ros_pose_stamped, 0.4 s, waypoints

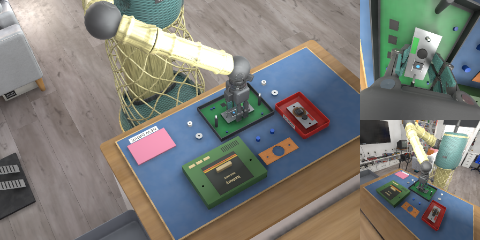R 753 -2 47, -1 0 -100, 100 -3 -1, 53. Camera 1656 -651 1429, -56 25 -79, 51 85 -9
pose: {position: {x: 0.7528, y: -0.0023, z: 0.0466}, orientation: {x: -0.718, y: -0.696, z: 0.001, w: 0.003}}
gripper: {position: 0.0534}

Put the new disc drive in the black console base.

pose: {position: {x: 0.7528, y: -0.0025, z: 0.0466}, orientation: {x: -0.719, y: -0.695, z: 0.001, w: -0.001}}
gripper: {position: 0.0646}
